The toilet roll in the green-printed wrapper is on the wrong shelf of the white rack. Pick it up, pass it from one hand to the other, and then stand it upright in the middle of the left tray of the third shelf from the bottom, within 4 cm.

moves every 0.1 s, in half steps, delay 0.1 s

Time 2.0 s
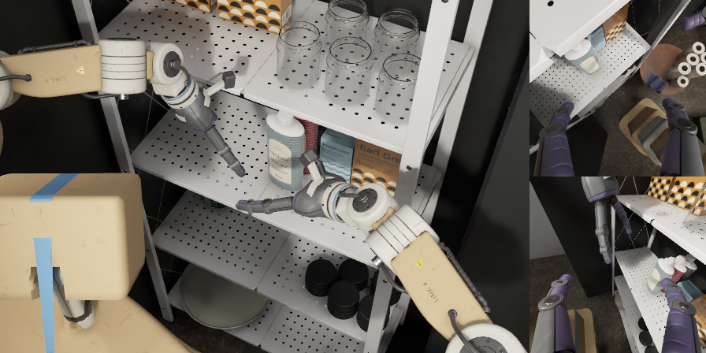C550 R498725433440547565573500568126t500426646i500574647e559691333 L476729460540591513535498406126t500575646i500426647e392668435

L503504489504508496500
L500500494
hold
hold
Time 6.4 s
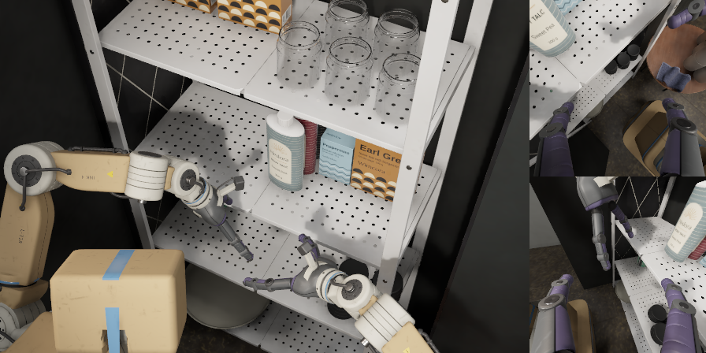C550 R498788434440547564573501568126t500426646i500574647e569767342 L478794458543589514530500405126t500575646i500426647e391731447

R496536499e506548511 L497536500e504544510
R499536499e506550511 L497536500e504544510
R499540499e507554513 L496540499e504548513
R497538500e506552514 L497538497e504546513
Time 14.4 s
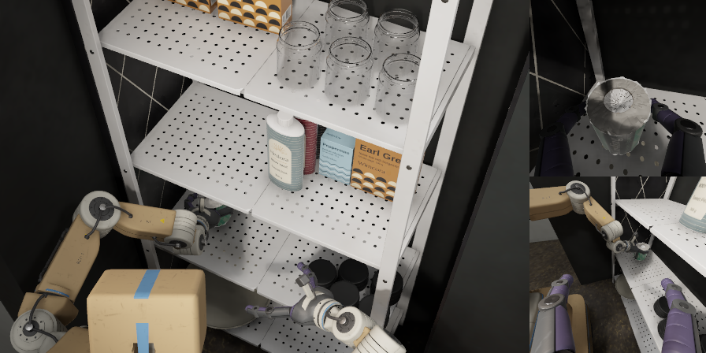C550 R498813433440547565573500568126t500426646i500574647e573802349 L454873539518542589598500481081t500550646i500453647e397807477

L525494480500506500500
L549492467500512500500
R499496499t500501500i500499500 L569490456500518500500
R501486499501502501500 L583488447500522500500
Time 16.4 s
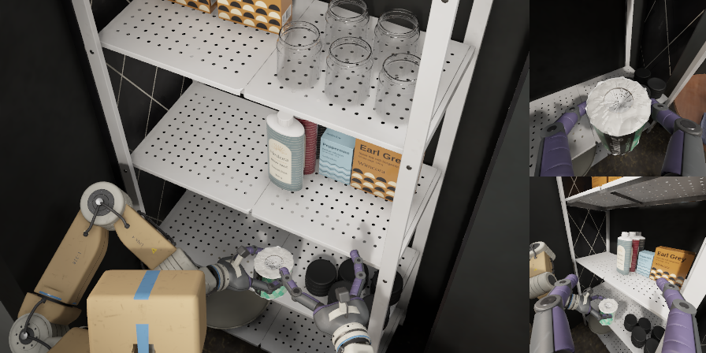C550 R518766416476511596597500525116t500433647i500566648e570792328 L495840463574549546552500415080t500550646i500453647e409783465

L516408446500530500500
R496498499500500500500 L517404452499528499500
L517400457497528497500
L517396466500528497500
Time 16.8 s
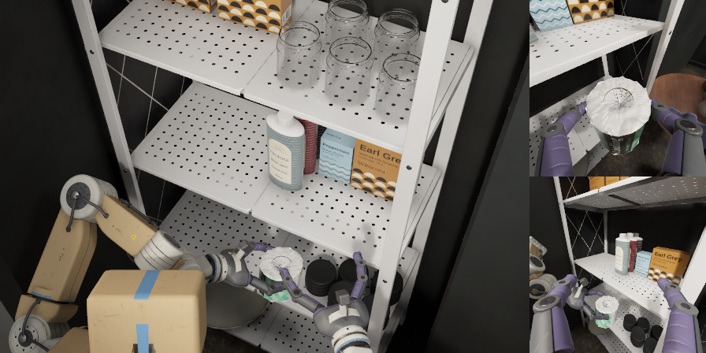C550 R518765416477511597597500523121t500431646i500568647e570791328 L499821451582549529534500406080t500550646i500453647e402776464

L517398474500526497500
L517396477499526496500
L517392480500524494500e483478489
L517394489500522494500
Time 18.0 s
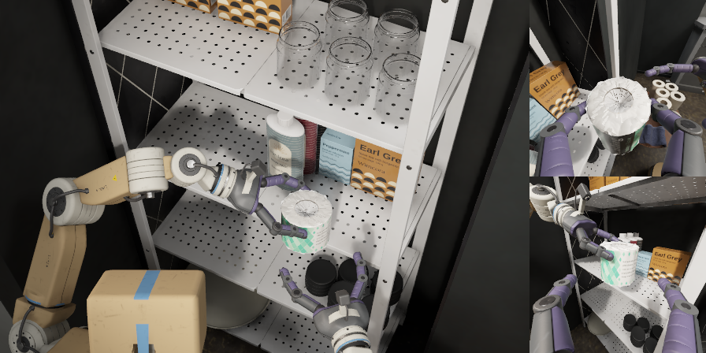C550 R518765416477511597597500523121t500431646i500568647e570791328 L511760444590543488486500401080t500550646i500453647e400760451

hold
hold
hold
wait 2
L497498500
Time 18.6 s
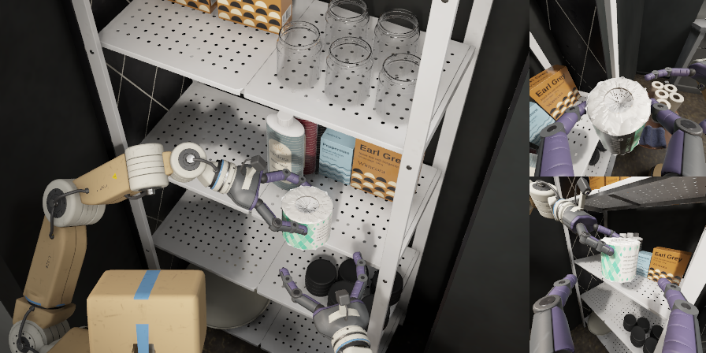C550 R518765416477511597597500523121t500431646i500568647e570791328 L511758444590542487485500401080t500550646i500453647e400759450

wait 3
R494498514t500501500 L496498499
R490500533e502492521
R485502558t500505501i500494502
R484502574t500503500i500496500
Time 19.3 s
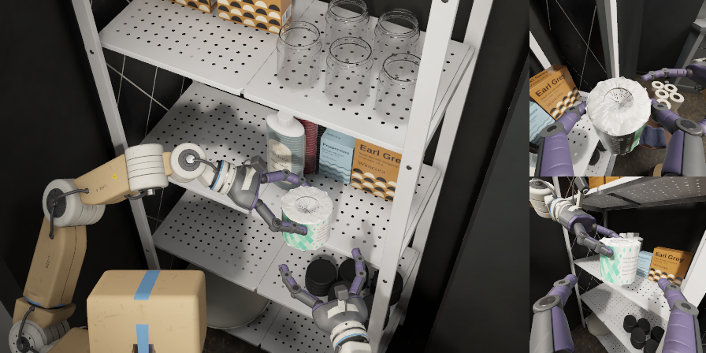C550 R518766419477511597597500523120t500432646i500568647e570790330 L511758444590542487486500401080t500550646i500453647e400760450

R484504577t500502501i500497501
R484504565t500505501i500492502
R486500551t500499500i500501500
R486498543t500503500i500495500
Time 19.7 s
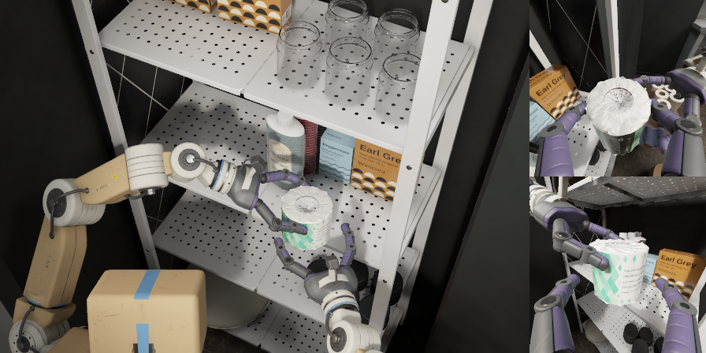C550 R515767434477512597597500523112t500435647i500564648e569786343 L511758444590542487486500401080t500550646i500453647e400759450

R489500531t500500499i500502498
R493498518t500501499i500500498
R496496507t500503500i500499500
R497496503t500509501i500488502
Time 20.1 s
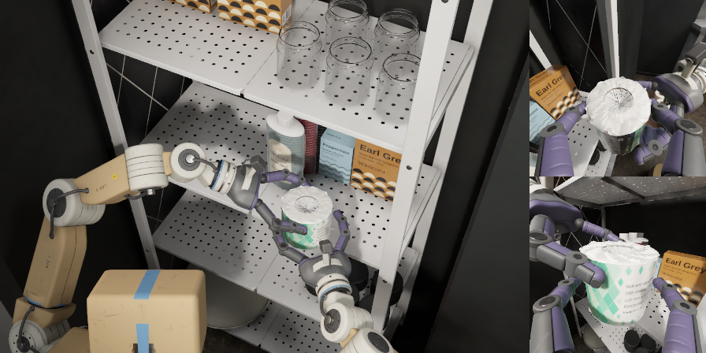C550 R513767442477511597597500523108t500437647i500562647e568785350 L511758444590542487486500401080t500550646i500453647e400759450

R497498500t500500499i500501499
Rt500503499i500498499
Rt500507499i500494498
Rt500510500i500491499
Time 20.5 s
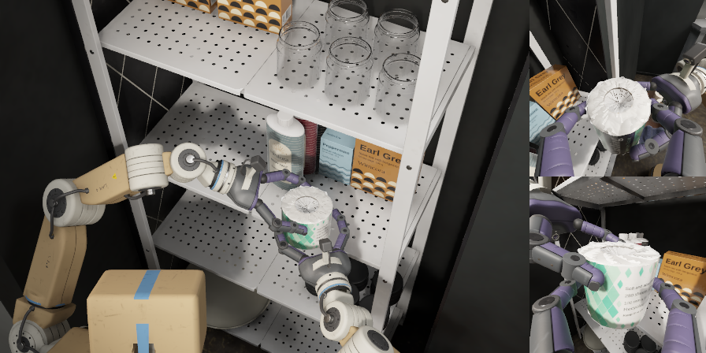C550 R513767442477511597597500523101t500441646i500558647e568785350 L511758444590542487486500401080t500550646i500453647e400759450

Rt500509500i500489500
Rt500499500i500497500
Rt500504501i500489501
Rt500510501i500481500
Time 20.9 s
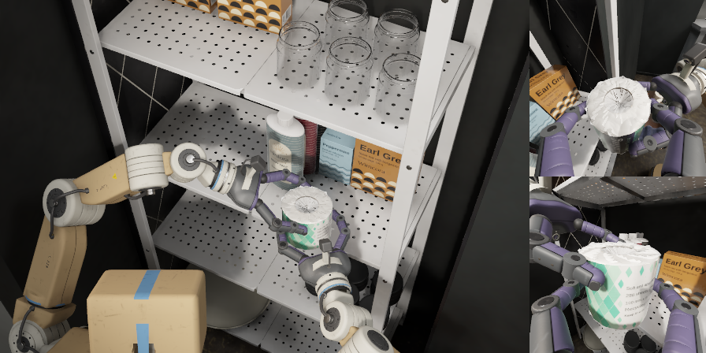C550 R513767442477511597597500523091t500446646i500553647e568785350 L511758444590542487486500401080t500550646i500453647e400759450

Rt500513501i500479500
Rt500516500i500478499
Rt500516499
Ri500479498
hold
Ri500479498
Lt500491500i500515499
Lt500497500i500505500
Lt500501500i500499500
Lt500503500i500497500
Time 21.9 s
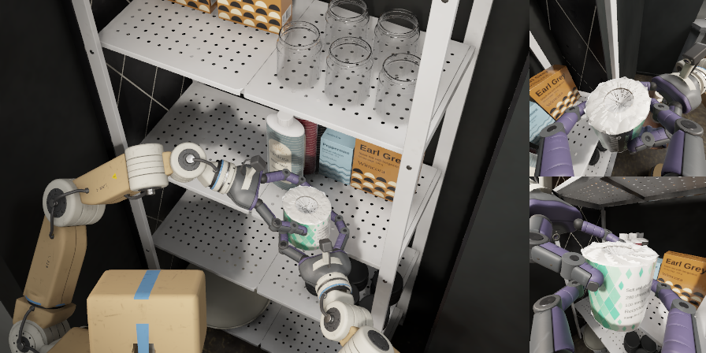C550 R513767442477511597597500523081t500451646i500548647e568785350 L511758444590542487485500401083t500552646i500452647e400759450

Lt500504500i500495500
Lt500511500i500487500
Lt500511500i500487500
Lt500505500i500492500
Lt500499500i500499500
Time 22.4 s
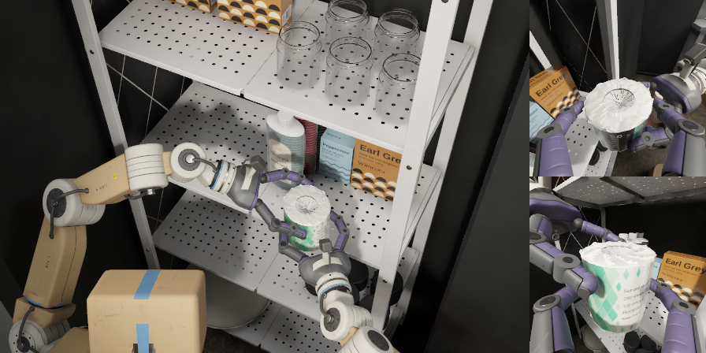C550 R513767442477511597597500523080t500451646i500547647e568785350 L511758444590542487486500401104t500562646i500441647e400759450

hold
L496496499t500499500i500501500
L492486500
R494496500 L482472502t500502500i500498500
R489500506 L466456503500504500500t500502500
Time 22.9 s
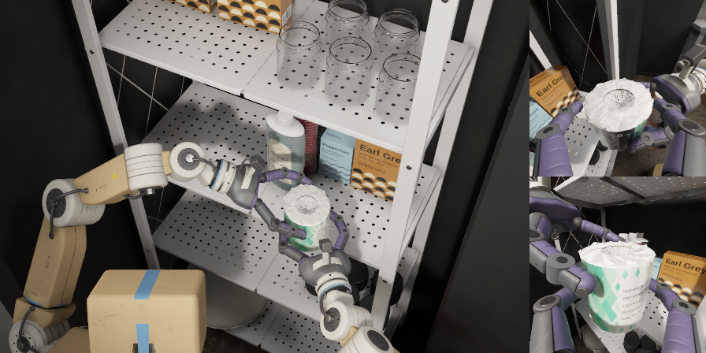C550 R513767442477511597597500523080t500451646i500547647e568785350 L510757444590542487486500401105t500561646i500440647e400759449

R478508514 L451440508499506499500t500504500i500495500
R461518529500498500500 L439438510499510496500
R445526542500496500500 L436442510499512496500t500503500
R434532550 L449460509500510497500t500502500
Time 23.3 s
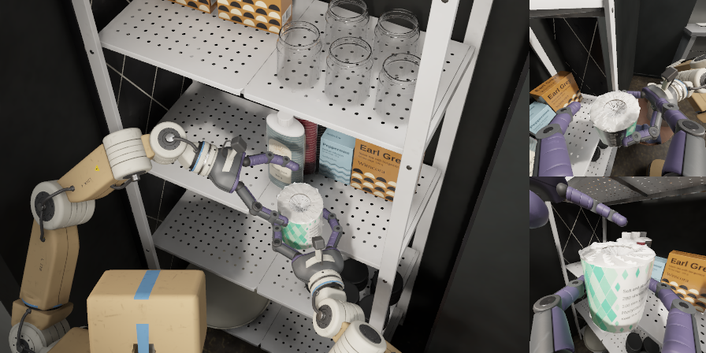C550 R509769446476511597597500524080t500451646i500547647e567784355 L501746446590540483481500402113t500565646i500435647e395755446

R428534556501498499500e470490574 L466474503500508497500
R426534559500496500500 L483486500
R427532557501496501500 L493494499
R426530559501496501500 L497498497
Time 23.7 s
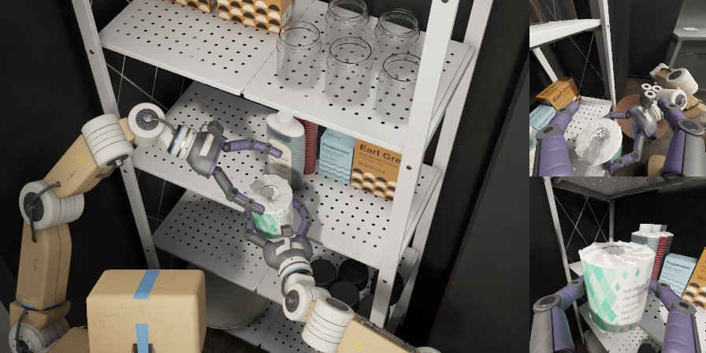C550 R494777458474511596597500526080t500451646i500547647e560782370 L494740447590538478476500403116t500567646i500434647e392754445

R428528561
R430524566501496499500
R433522569
R440520573501496501500
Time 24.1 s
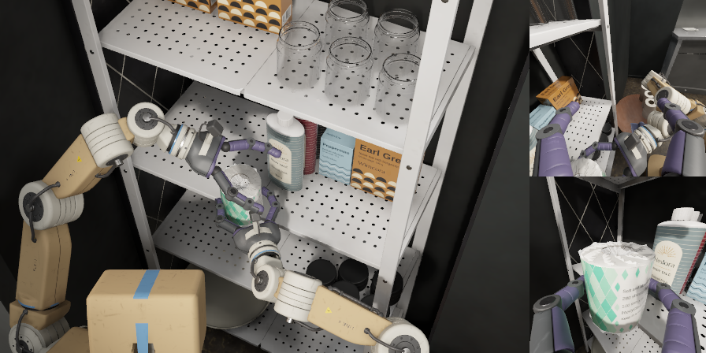C550 R479784472471511595596500529080t500451646i500547647e549784387 L493740447589539478476500403116t500567646i500434647e392753445

R444518577
R454516584501496499500
R461514588501496499500
R475514591e452512532
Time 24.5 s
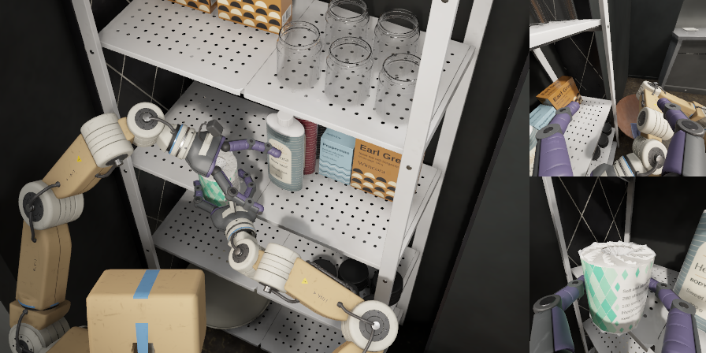C550 R466789489469512594595500531080t500451646i500547647e538790399 L493740447589539478476500403116t500567646i500434647e392753445

R487512591501496501500e452490520
R499508586e452488517
R508506578e453494513
R515508568503498500500e453496516
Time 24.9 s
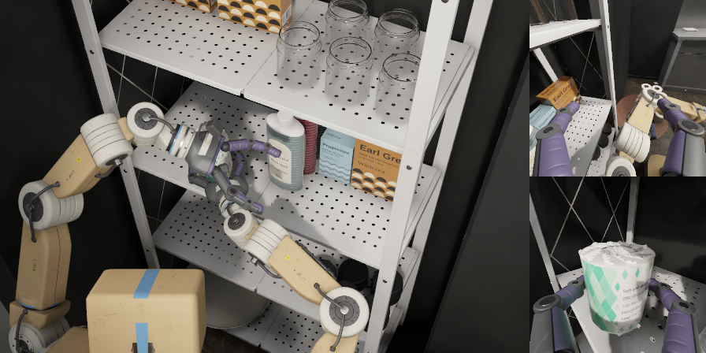C550 R462793508467512594594500533080t500451646i500547647e527789404 L493740447590539478476500403116t500567646i500434647e392753445

R518504559e455506517
R519502552
R517504542
R514500531
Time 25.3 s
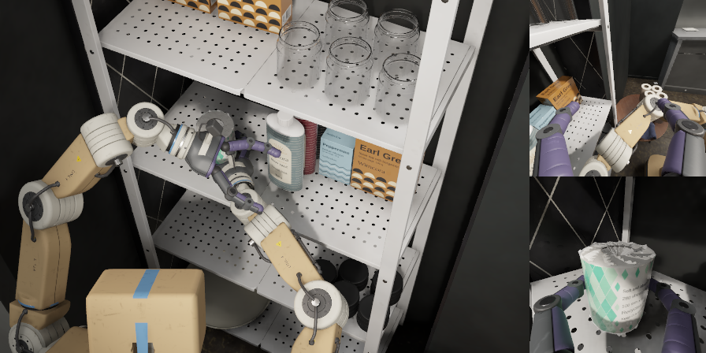C550 R465795522466512593594500534080t500451646i500547647e517790408 L493740447590539478476500403116t500567646i500434647e392753445

R511498517e480526511
hold
hold
R500496497
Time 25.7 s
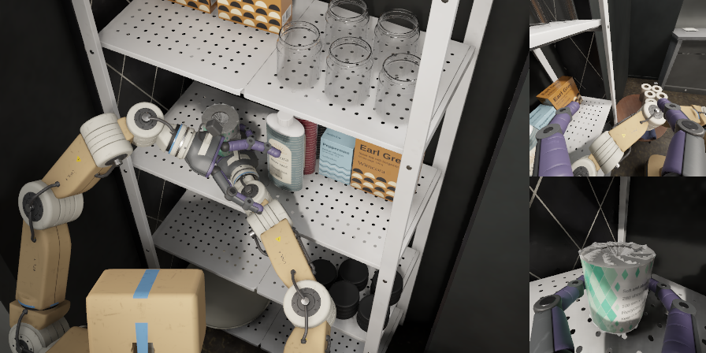C550 R467796527466511593594500534080t500451646i500547647e513793410 L493740447590538478476500403116t500567646i500434647e392753445

hold
hold
hold
hold
R503496494 L501498496
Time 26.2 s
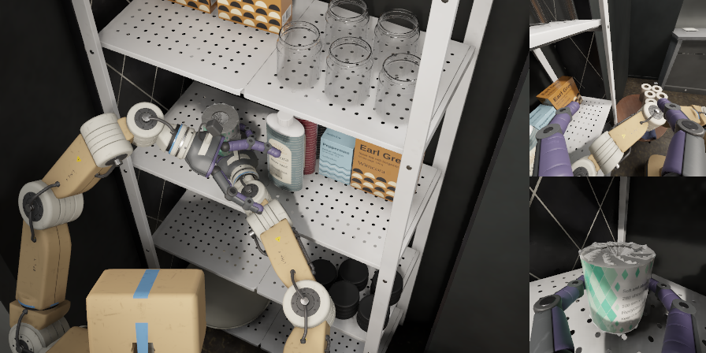C550 R467796527466511594594500534080t500451646i500547647e513794410 L493740447590538478476500403116t500567646i500434647e392753445

R506496494 L503498494
hold
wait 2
R500498497
R500502497
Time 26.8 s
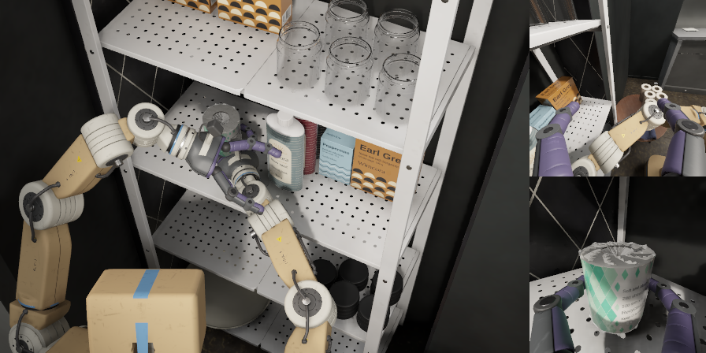C550 R468796527466511594594500534080t500451646i500547647e514793410 L493740447590538478476500403116t500567646i500434647e392753445

R499506499
R500508500
R500506500
R499506499
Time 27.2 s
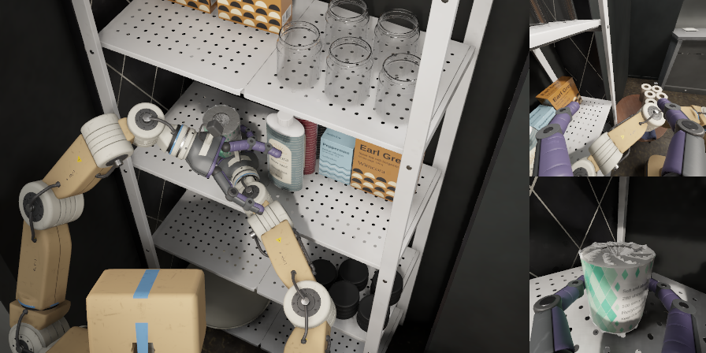C550 R468798528466511594594500534080t500451646i500547647e513794410 L493740447590538478476500403116t500567646i500434647e392753445

R499508496
R499510496e497504500
R501508496e499504501
R501508496e497504503
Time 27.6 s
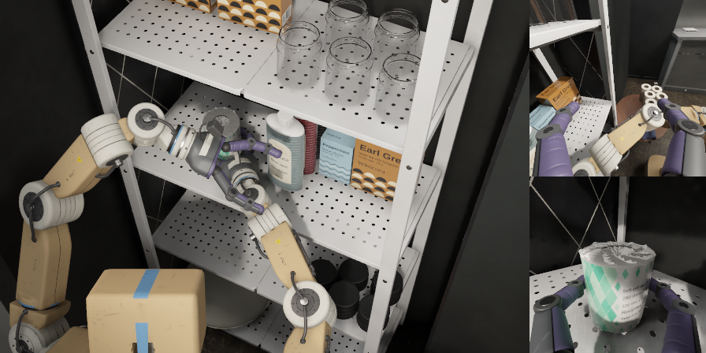C550 R467800528466511594594500534080t500451646i500547647e513795410 L494740447590538478476500403116t500567646i500434647e392753445

R500496497t500509500i500486500e496504499
Rt500503500i500495500
Rt500499500i500501500
Rt500497500i500503500
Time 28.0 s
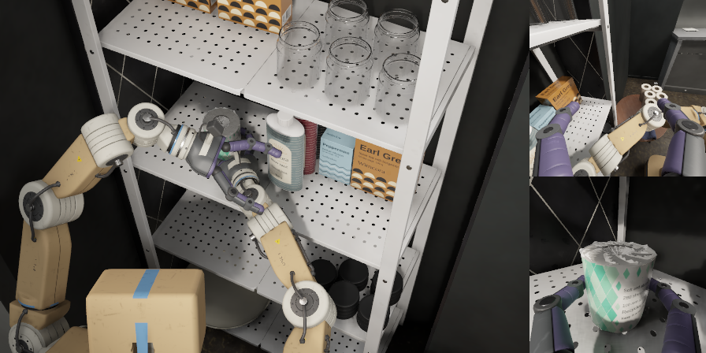C550 R467800528466511593594500534082t500450646i500548647e513795410 L494740447590538478476500403116t500567646i500434647e392753445

R501496496t500495500i500505500
Rt500486500i500514500
hold
R503494486500502500500t500493500i500508500
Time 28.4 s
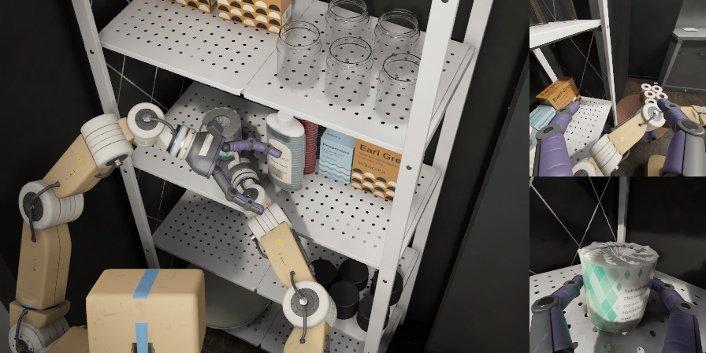C550 R467800528466511594594500534101t500440646i500558647e513795410 L493740447590538478476500403116t500567646i500434647e392753445

R508492472500504500500e530482487
R507488459501508501500e534470483
R501486448500514500500t500501500e528466483
R491482438500520500500
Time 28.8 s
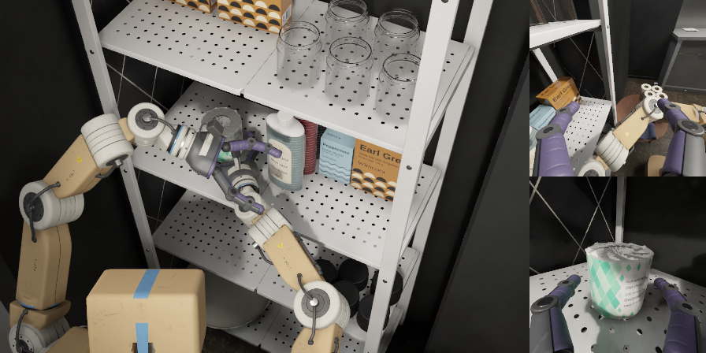C550 R469799522471510595596500529109t500437646i500562647e518791408 L494740447590538478476500403116t500567646i500434647e392753445

R482480429500522500500t500499500
R477480418499520499500t500499500
R478476408499518499500t500496500i500504500
R485476401500512500500
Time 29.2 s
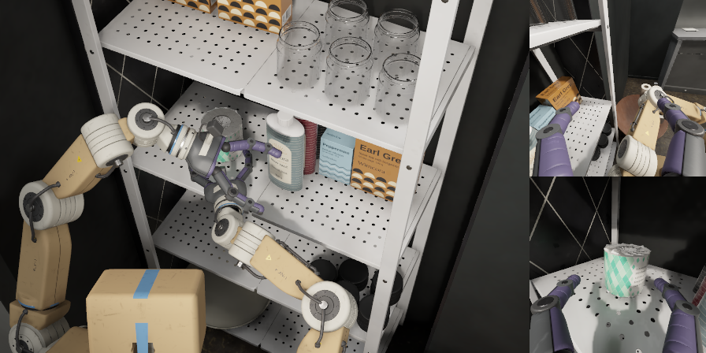C550 R465795506485511598599500515110t500436646i500562647e522783403 L493740447590538477476500403116t500567646i500434647e392753445

R493478401500508500500t500497500
R503482417t500497500i500503500
R505486438
R504492465i500502500
